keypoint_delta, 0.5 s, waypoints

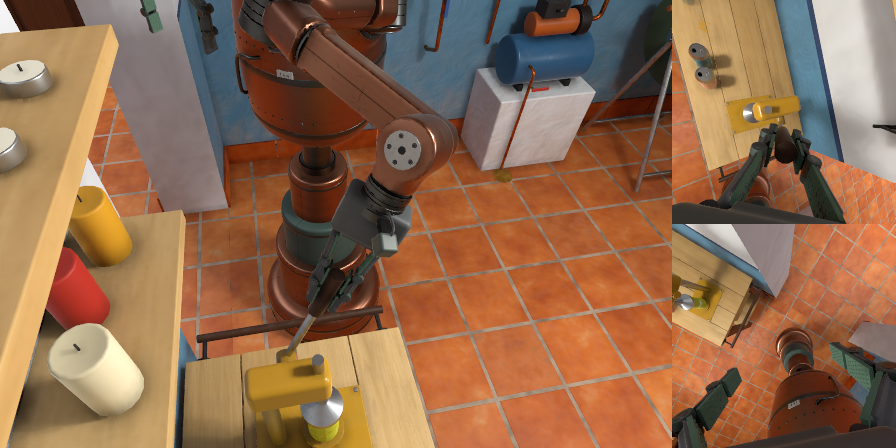R -295 417 836, 0 100 0, -82 0 57, 138. L -19 591 381, -43 87 -24, -89 -35 31, 25. Camera 1913, -1 75 66, 100 1 0

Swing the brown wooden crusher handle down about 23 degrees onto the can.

R500500500 L515508502514504491469488507
